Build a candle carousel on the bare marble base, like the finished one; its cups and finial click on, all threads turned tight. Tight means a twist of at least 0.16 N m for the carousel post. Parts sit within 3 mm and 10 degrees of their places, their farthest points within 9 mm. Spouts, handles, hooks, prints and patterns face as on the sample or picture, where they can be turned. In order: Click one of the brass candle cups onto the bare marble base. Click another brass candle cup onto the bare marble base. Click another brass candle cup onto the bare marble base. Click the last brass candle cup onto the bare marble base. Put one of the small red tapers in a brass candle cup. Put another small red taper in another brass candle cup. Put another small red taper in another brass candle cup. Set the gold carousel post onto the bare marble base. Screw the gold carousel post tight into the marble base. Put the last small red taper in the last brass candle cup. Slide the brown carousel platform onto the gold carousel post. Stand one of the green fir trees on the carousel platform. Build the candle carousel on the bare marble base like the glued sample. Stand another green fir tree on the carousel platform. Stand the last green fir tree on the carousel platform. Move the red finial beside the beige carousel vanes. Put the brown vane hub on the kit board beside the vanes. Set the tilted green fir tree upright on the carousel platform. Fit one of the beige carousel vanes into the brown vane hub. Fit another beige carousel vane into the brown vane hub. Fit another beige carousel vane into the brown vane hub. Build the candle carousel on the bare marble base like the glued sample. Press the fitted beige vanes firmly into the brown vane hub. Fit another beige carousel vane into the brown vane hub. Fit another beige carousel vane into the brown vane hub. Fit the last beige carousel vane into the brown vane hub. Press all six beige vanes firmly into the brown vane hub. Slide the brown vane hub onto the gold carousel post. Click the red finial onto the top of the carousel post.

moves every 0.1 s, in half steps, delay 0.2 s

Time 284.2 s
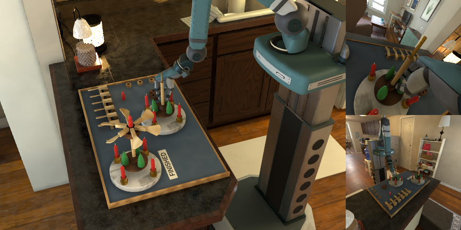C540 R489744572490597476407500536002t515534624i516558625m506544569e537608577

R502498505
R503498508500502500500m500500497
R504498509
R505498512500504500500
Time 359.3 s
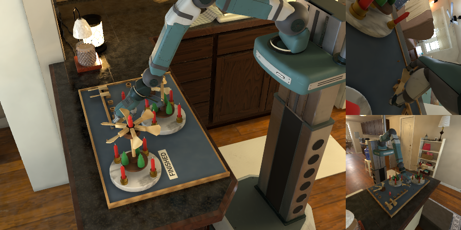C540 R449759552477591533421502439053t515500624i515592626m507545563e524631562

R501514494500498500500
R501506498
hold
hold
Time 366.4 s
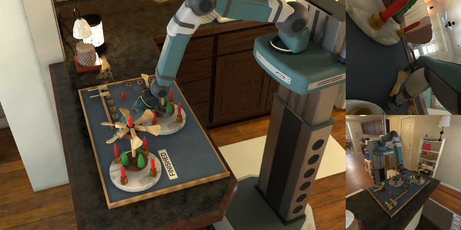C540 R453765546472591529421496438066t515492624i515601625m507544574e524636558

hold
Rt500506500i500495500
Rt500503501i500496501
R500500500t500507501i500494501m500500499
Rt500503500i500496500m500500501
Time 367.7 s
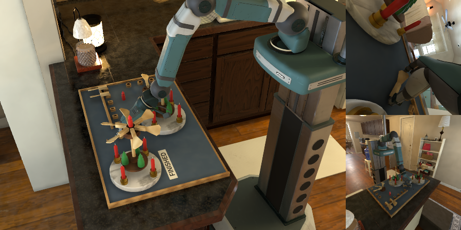C540 R453765547472591529421496438054t515499626i515593626m506544571e523636559

Rm500500497
R500498500i500487501m500500497
R500494500m500500497
R500488500
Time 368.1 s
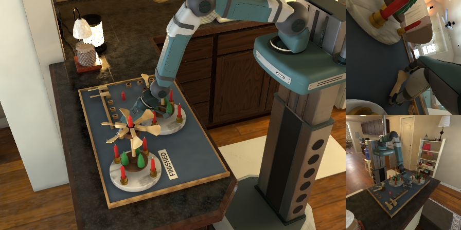C540 R453766547472591529421496438054t515499625i516593626m506544567e523636559

R500486500t501514501m500501498
R500488500
R499494502
R499498502
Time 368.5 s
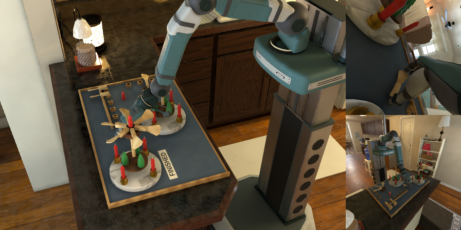C540 R453763546472591529421496438055t515499625i515593626m506544564e524635559

hold
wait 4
R502500496501498503500
R505500494504494506500
R508502488507488513500
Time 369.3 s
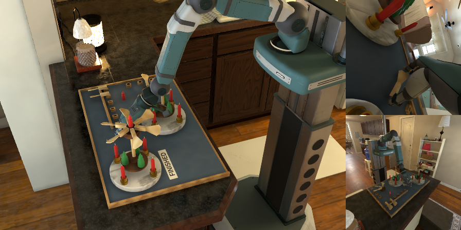C540 R453763547472591529421496438055t515499625i515593626m506545563e524634559

R512504481512482517500
R515504479512480520500
R515504479513480522500
R515504479513480522500
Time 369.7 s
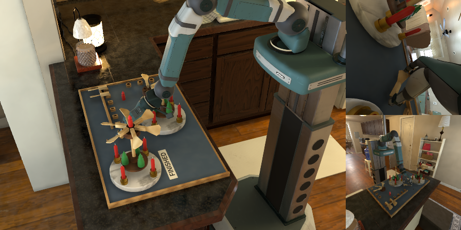C540 R455763544462587531427493432055t515499625i515593626m506545563e524635557

R513504479514482521500
R511508483512486517500
R508508488507490513500
R505508494504494506500
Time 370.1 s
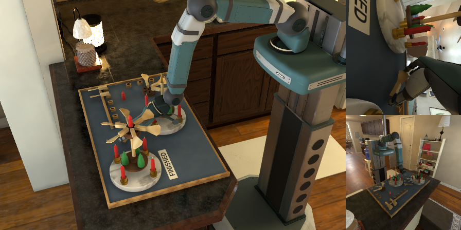C540 R457763540444576533440490421055t515499625i515593626m506545563e524638553

R502506496501498503500
hold
hold
hold
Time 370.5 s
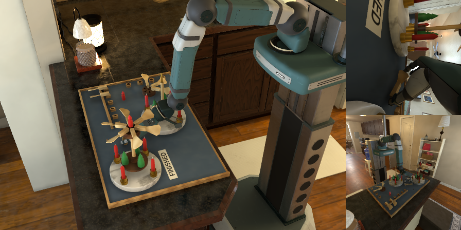C540 R458765538438572533444489418055t515499625i515593626m506545563e524642552

R499500502t501511501i500489501m500500499
R499500502502500501500t501508501i500493501
Rt500503500i500498500m500501500
Rt499499500i500501500m500500501
Rt499498500i500501500
hold
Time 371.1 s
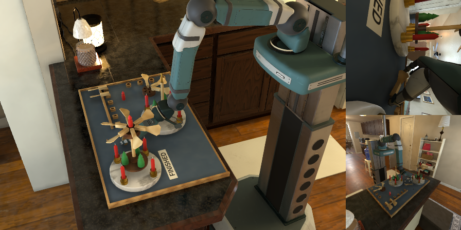C540 R458765538438571533444489418057t516498625i515595626m506545563e523642552

hold
Rt500497499i500505499m500499503
Rt500496499m500499505
Ri500505499m500499505
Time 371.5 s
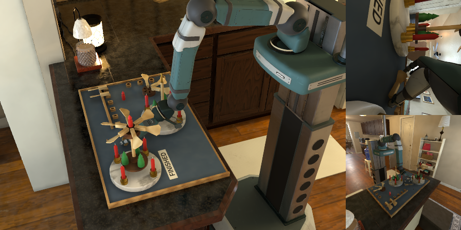C540 R458765538438571533444489418059t515496625i515596626m506545564e523642552

Rt500497500m500500505
Ri500502500m500500505
Rm500500504
Rt500499500i500502500
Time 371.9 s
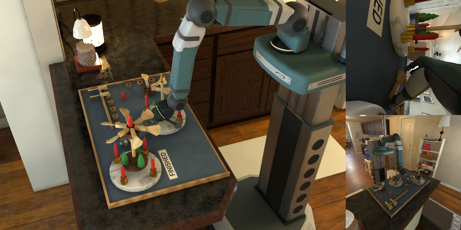C540 R458765538438571533444489418066t515491624i515602625m506544570e523642552

Rm500500501
Rm500500501
hold
hold
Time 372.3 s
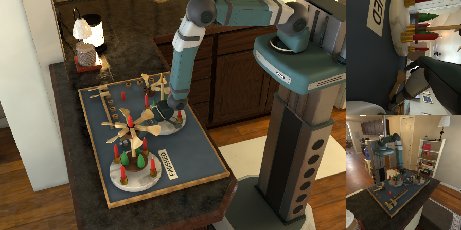C540 R458765538438571533444489418068t515490624i515603624m506544573e523642552

Rt501499500
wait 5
R503496499500500500500
R507492495
R513484491500498500500
R518478491
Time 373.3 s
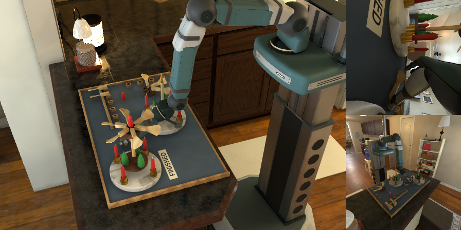C540 R458764538438571533445489417069t515489624i515604624m506544574e524641552

R514482494500498500500
R509490496
R504496497
hold
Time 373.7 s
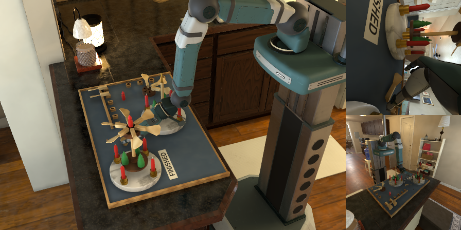C540 R461761536437571531446489417069t515489624i515604624m506544574e525638551

hold
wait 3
R500494500
R500484500
R500462500
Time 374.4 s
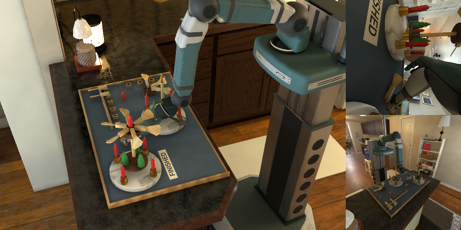C540 R461760536437571531446489417069t515489624i515604624m506544574e525637550

R499438502
R500420509499502497500
R499408520497506496500t499501501i500499501
R498412539492514494500
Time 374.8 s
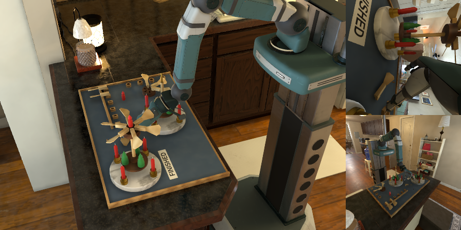C540 R461751536438571531446489417069t516489624i515604624m506544574e528630551

R496422556487520491500t499502501i500497501
R496442570484526492500
R496456579482530491500t500502501
R495466582480530490500t500506502i500497501m500500499
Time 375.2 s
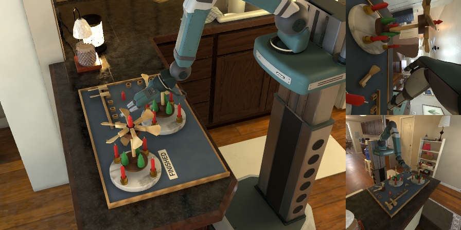C540 R461733545445577533436486424066t515491624i515600625m506544574e535613557

R495472582482530491500t500503500i500499500m500500501
R496476583482530491500t500502500m500500499
R496478583482532491500i500501499m500500501
R496482583481532493500m500500499
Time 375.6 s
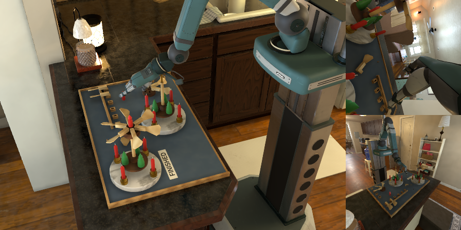C540 R461726561457585532420482443060t515495625i515596627m506543574e539605566

R497484581481532493500t500501499m500500501
R497488581482532496500t500501499i500503498
R496492583482532496500t500502499i500503498
R497496581482532496500i500504498
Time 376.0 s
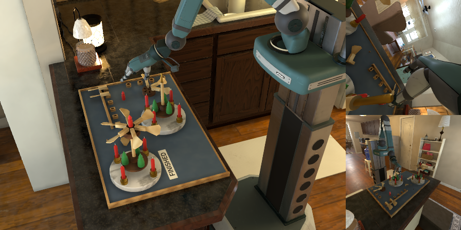C540 R461723578470591528408480466057t515497625i515594627m506543574e543601575

R497500581482532496500t500502500i500504498
R499502582482530496500i500504498
R499506582484532496500t500504501i500507499m500500499
R499508582483532498500t500508501i500502500m500500497
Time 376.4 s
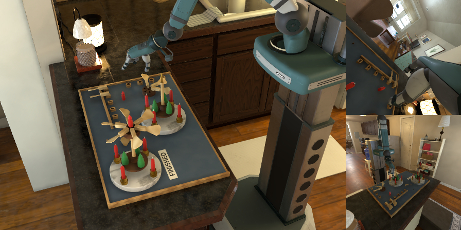C540 R461722595478595521402480491054t515499624i515593627m506544575e544601582

R499512582483532498500t500502500i500497498m500500499
R500524580483530498500t500502500i500501500
R500536576485528499500t500499500i500502499m500500502
R500556563487524500500t500499500i500499499m500500501
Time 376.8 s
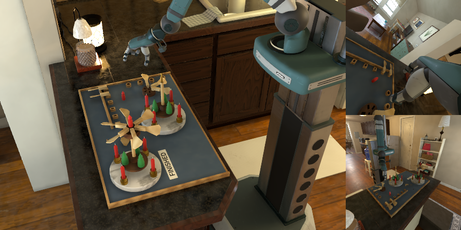C540 R461725611484598512403482517049t515504625i515593626m506544573e543603590

R500572545490518502500i500498499
R500584527495510502500i500497499
R502584514t500501500i500499500
R502570505t500506500i500494501m500500498
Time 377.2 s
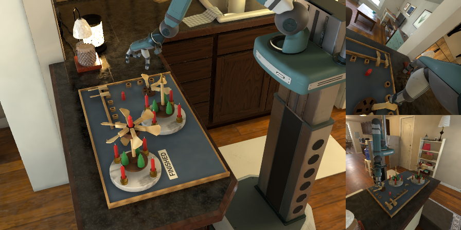C540 R461738622486599505407485533051t515503625i515594625m506543574e538612598

R501552503500500500500t500501500i500497501m500500499
R502532501t500503500i500493500m500500498
R500516500t500497499i500502499m500500501
hold
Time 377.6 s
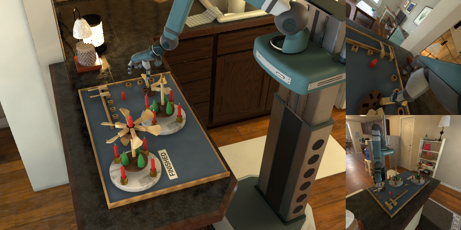C540 R461752623486599505407485534045t515506625i515589626m506544573e532623601

R500502500t500497500
Ri500501500
hold
hold
hold
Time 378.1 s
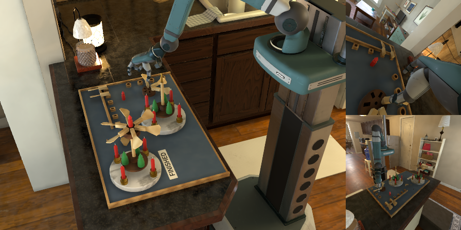C540 R461753623486599505407485534049t515503625i515591625m506544574e531625601

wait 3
R500502500
R502506501
R500510500501500503500
R500516500
R500522500500500500500
R500522500
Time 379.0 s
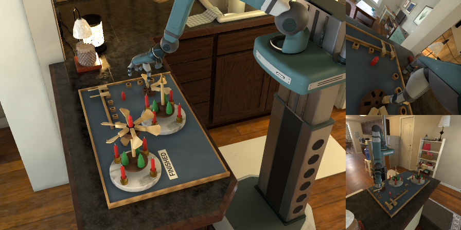C540 R461754623485599506407484534049t515503625i515591625m506544574e530626602

R500518500t501501500
R500498500
R505480498t503502500
R521478495
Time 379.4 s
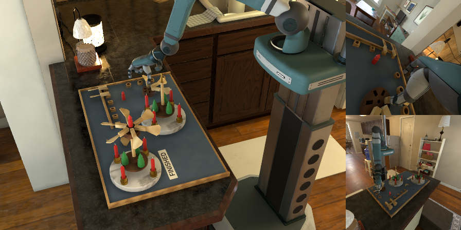C540 R461757623486599505407485534051t513501624i515591625m506544574e529629602

R538488490
R529498492
R511506496t500499500
R500516500
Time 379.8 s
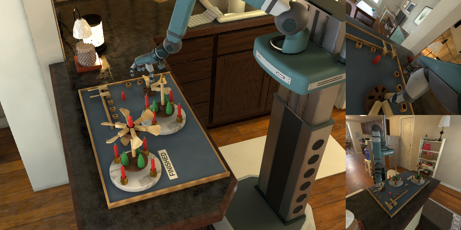C540 R466754622485599506407484534049t516503624i515591625m506544574e531624601

R500522500
R500520500
R500514500
R500498500t499501500
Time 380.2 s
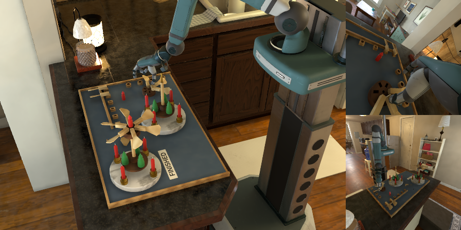C540 R467756622485599506407484534050t516502624i515591625m506544574e530626602

R501482498
R504478479501496503500
R509486460501492503500
R507498468
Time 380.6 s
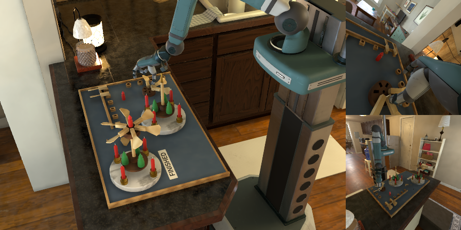C540 R467755621486599505407485534049t515503624i515591625m506544574e531625601

R500506487
R498516499498500499500
R500522500
R501520498
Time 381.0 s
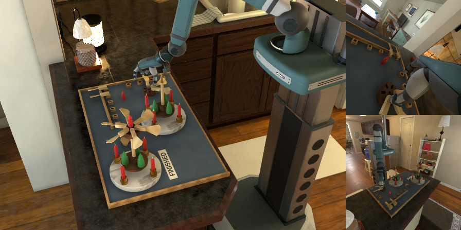C540 R468754616484599505406484531049t515503624i515591625m506544574e531623599

R500516500
R499500502
R501484503t501501501
R499482502
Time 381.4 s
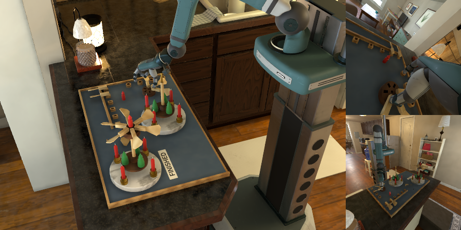C540 R468756615485599505406485531050t515502624i515591625m506544574e530625599

R503488499
hold
hold
hold
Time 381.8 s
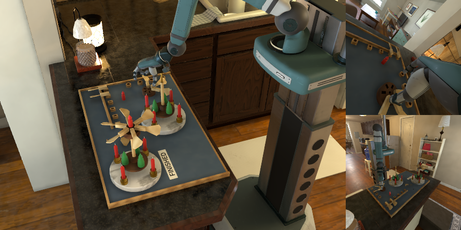C540 R468754616485599505406484531049t515503625i515591625m506544574e531623599

hold
R500500500
hold
hold
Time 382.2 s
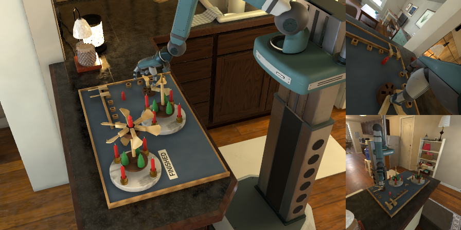C540 R468754616485599505406484531049t515503625i515591625m506544574e531623598

R499496502
R502494501
R510492503
R520494505501502503500
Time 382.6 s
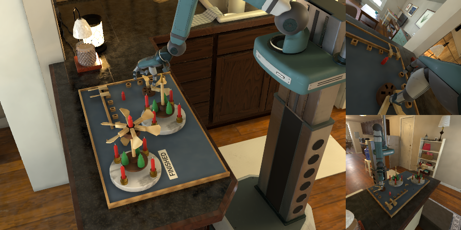C540 R468753616485599505406484531049t515503625i515591625m506544574e531623598

R534496508501504503500
R549498509501506503500
R553500511502506505500
R548500511502506505500
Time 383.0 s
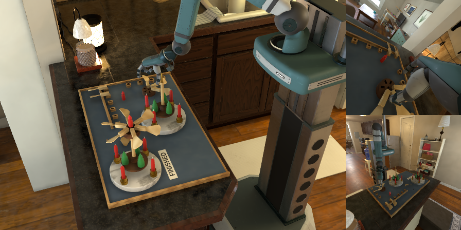C540 R473752617484598506407483533049t515503625i515591625m506544574e532621599

R538504510501504503500
R526506506
R513512504500502500500
R505518503
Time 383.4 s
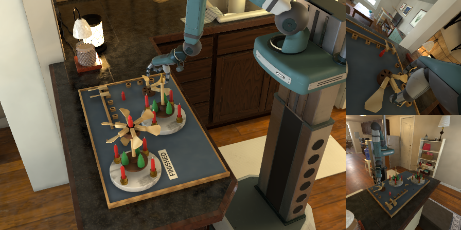C540 R483752619481598508409479536049t515503625i515591625m506544574e534620602

R500522500
R500524496500498500500
R497518487500496500500
R494510477500494500500
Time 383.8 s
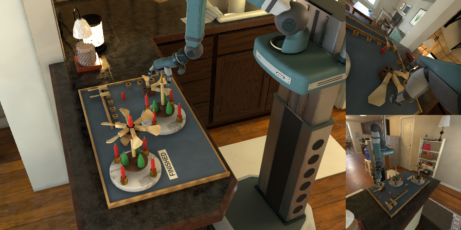C540 R484756619481598508409479537049t515503625i515591625m506544574e533623603

R489504468500492500500
R488500462500492500500
R485500463500490500500
R480500463500490500500
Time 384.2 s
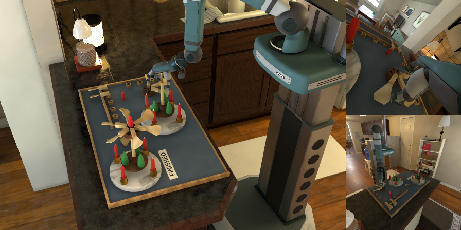C540 R482758614481598507408479533049t515503625i515591625m506544574e531625601

R478500464500492500500
R477500466500492500500
R475500470500492500500
R475500474500494500500
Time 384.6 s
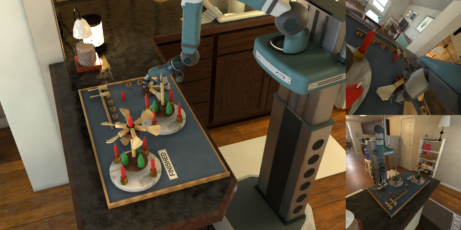C540 R478758606480598506406479526049t515503625i515591625m506544574e529625596

R484500483500496500500
R489500490
hold
hold
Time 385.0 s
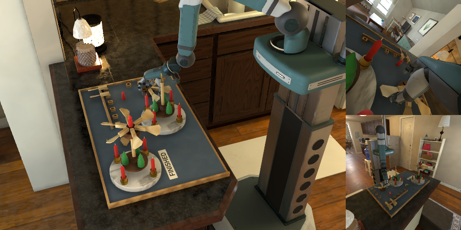C540 R474758602480598505405479522049t515503625i515591625m506544574e528626593

hold
R500492500500500500500
R500482500
R501462498
R500442496502498501500t500499499i500501500
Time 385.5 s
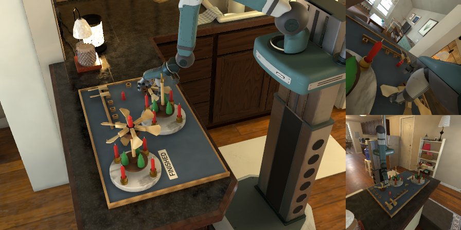C540 R473758601480598505405479522049t515503625i515591625m506544574e528626592

R497424483504492500500
R493414470507486499500t500498500i500502500
R491424455513478497500
R489440441517472497500t500498500i500502500
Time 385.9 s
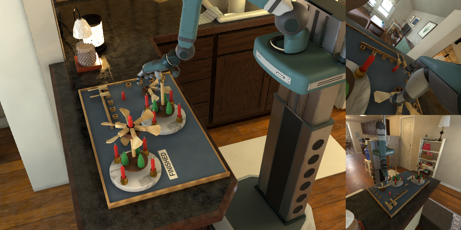C540 R473746600479598506404479519049t516503624i515591625m506544574e533615590

R488458434518470500500
R487470433518468500500t500498500i500502500
R486476430518468500500
R486480430518468500500t500498500i500502500
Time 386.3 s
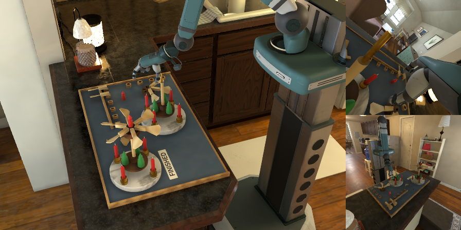C540 R471733589478597513402478499053t515501624i515593625m506544574e540604582

R488486431518468500500t500498500
R488490429519468503500t500498500i500502500
R487494428519468503500t500498500
R488500429519468503500t500498500i500502500
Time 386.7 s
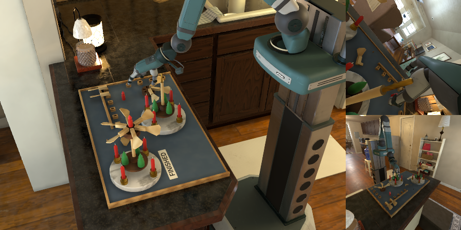C540 R468728575475594521406481473056t515498624i515596625m506544574e542602575

R489506428518470504500
R489510428518470504500t500498500i500502500
R489514428518470504500
R489520428520470505500t500498500i500502500
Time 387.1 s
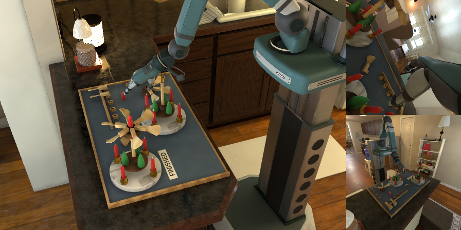C540 R465728560466590528415484449060t515496624i515598625m506544574e541603567

R490532430520470505500
R489544432517472506500t500498500i500501500
R491562442515476505500t500499500
R495580457511482505500
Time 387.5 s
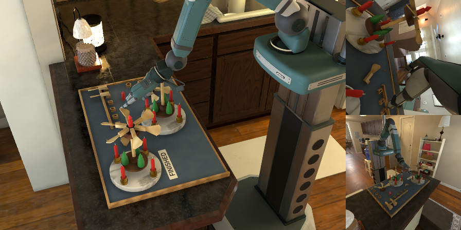C540 R462732546457584532430490430064t515493624i515601625m506544574e538608560

R497586474505490503500
R500584487502496501500
R503572495
R501554498
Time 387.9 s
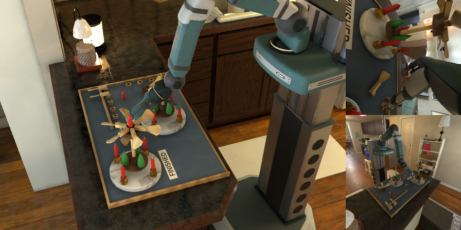C540 R460748537450580533440495420065t515492624i515601625m506544574e531622553

R501532498
R500516500
hold
hold
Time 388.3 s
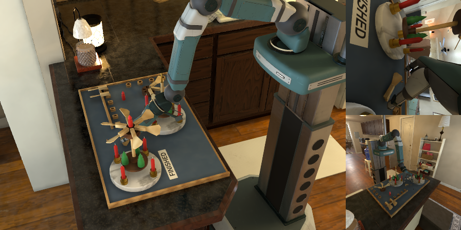C540 R460760536450580532441495420065t515492624i515601625m506544574e526633552

hold
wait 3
R497504501
R494510504
R489518508500502500500
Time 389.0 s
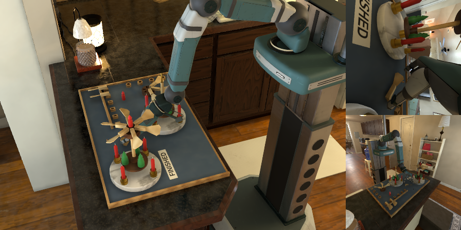C540 R460761536450580532440495420065t515492624i515601625m506544574e526633551

R487524509
R489520508500502500500
R493512505
hold
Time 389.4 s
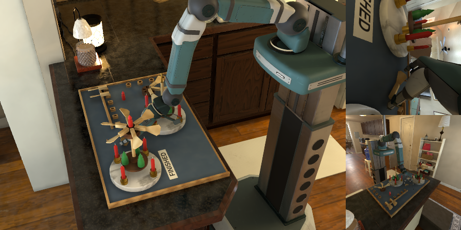C540 R458765538450580533440495421065t515492624i515601625m506544574e525637552

hold
Rt500505500i500495500
hold
Rt500504500i500495500
Rt500504500i500495500
